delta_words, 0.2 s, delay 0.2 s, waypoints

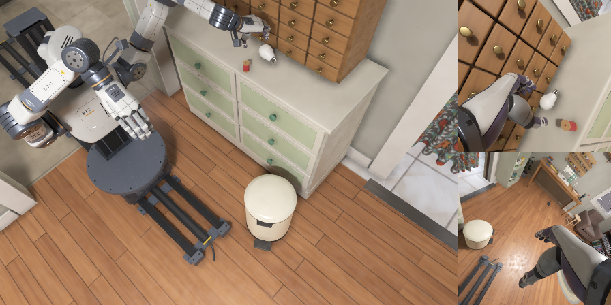R -318 748 549, 0 100 0, 72 0 -69, 96, tips 15 -12 123, 21 106 124, 4 106 125, -13 107 122, -28 104 102. L 40 910 1029, 8 96 27, -94 16 -29, 71, tips 15 -4 125, 21 -90 126, 4 -90 125, -12 -91 122, -27 -91 109. Base. Camera 1836, -6 86 50, 100 7 0

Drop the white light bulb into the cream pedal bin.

R right 0 L right 23 down 51 away 41 tipaway 3 ccw 16 tipright 7 open 1t500501500i500500500m500501500r500500500l500498499
